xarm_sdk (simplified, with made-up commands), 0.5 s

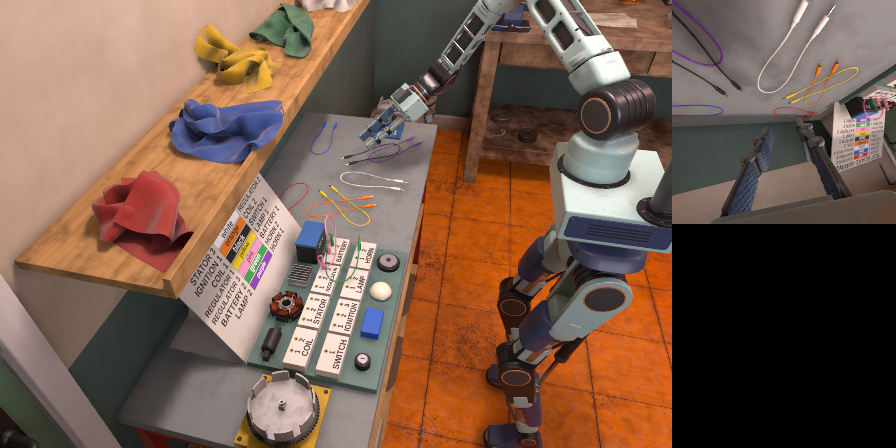R 585 -223 940, 67 43 -60, -55 84 -1, 40. Base. Camera 333 1026 1721, 21 -72 -66, -97 -25 -3
arm.set_servo_cartesian([585.3, -223.1, 940.4, -178.8, 53.1, -145.8])
arm.set_gripper_position(244)
base.move(0.0, 0.0, 0.0)

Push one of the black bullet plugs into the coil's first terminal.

arm.set_servo_cartesian([639.4, -314.9, 868.2, -180.1, 59.1, -164.1])
base.move(0.0, -0.1, 0.0)
